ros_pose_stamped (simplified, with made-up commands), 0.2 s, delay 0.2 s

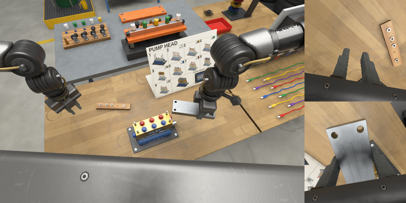R 393 -182 216, 1 0 -100, -99 11 -1, 58. L 384 358 184, 0 0 -100, 80 -60 0, 23. Base. Head 3 60. Camera 117 3 752, 50 3 -87, 5 -100 0
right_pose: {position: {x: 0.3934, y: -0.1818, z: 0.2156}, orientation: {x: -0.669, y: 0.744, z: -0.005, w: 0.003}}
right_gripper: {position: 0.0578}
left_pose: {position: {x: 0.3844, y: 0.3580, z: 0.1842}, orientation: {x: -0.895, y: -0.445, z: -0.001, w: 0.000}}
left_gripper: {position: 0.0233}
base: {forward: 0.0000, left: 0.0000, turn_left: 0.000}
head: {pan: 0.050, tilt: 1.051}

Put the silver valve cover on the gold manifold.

right_pose: {position: {x: 0.3738, y: -0.0834, z: 0.2289}, orientation: {x: -0.771, y: 0.637, z: -0.002, w: 0.005}}
right_gripper: {position: 0.0478}
left_pose: {position: {x: 0.3841, y: 0.3586, z: 0.1839}, orientation: {x: -0.895, y: -0.445, z: -0.001, w: 0.000}}
